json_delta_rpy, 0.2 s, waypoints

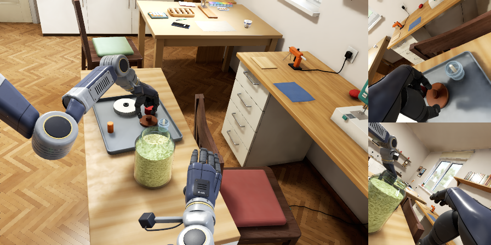R 600 -106 1024, 35 64 -68, 32 60 73, 96, tips 15 -12 123, 21 106 124, 4 106 125, -13 107 122, -28 104 102. L 592 282 938, -1 0 -100, -97 -25 1, 22, tips 15 -21 125, 16 -72 125, 6 -44 75, -10 -40 66, -21 -39 60. Base. Camera 326 -532 1581, 36 70 -62, 92 -37 12

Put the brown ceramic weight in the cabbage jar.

{"right": {"position": {"x": -0.5, "y": -0.3, "z": 0.0}}, "left": {"position": {"x": 13.0, "y": 8.1, "z": -14.3}, "rotation": {"roll": 0.1, "pitch": -0.3, "yaw": 0.0}, "thumb": {"thumb_x": -0.1, "thumb_y": -0.2, "thumb_z": 0.0}, "index": {"index_x": -0.1, "index_y": -0.1, "index_z": 0.0}, "middle": {"middle_x": 0.0, "middle_y": 0.0, "middle_z": 0.1}, "ring": {"ring_x": 0.0, "ring_y": 0.0, "ring_z": -0.2}, "little": {"little_x": 0.3, "little_y": 0.1, "little_z": 0.1}}}
